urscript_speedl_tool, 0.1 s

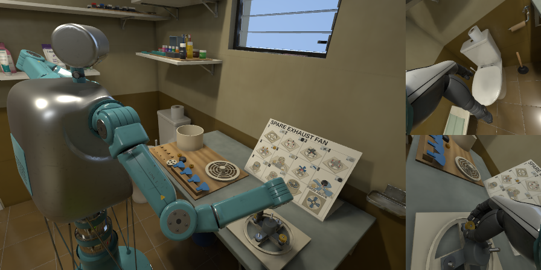R 224 580 565, 0 100 0, 13 0 99, 22, tips 15 28 124, 24 65 125, 6 65 125. L -540 470 1222, 0 100 0, -28 0 -96, 96, tips 15 12 123, 21 -106 124, 4 -106 125. Base. Camera 627, 2 42 91, 100 -4 0

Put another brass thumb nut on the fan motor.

speedl(in_tool([-0.006, -0.006, 0.003, 0.05, -0.01, 1.14]), a=5) # right
rq_move(243) # right
set_thumb([0.006, 0.059, -0.009]) # right
set_index([0.000, -0.025, -0.005]) # right
set_middle([0.000, -0.020, -0.004]) # right
speedl(in_tool([0.000, 0.000, 0.000, 0.00, 0.00, 0.00]), a=5) # left
rq_move(0) # left
set_thumb([0.000, 0.000, 0.000]) # left
set_index([0.000, 0.000, 0.000]) # left
set_middle([0.000, 0.000, 0.000]) # left
set_base([0.000, 0.000, 0.00])
